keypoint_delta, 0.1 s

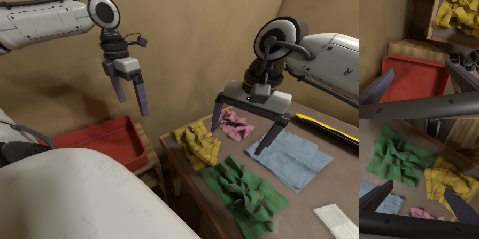R 171 289 245, 0 100 0, -78 0 63, 128. L -176 253 375, 0 100 0, 78 0 -63, 128. Base. Head 39 41. Camera 1234, 0 65 76, 100 0 0

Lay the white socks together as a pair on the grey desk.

R500500500500500500500500500 L500500500500500500500500500 B500500435
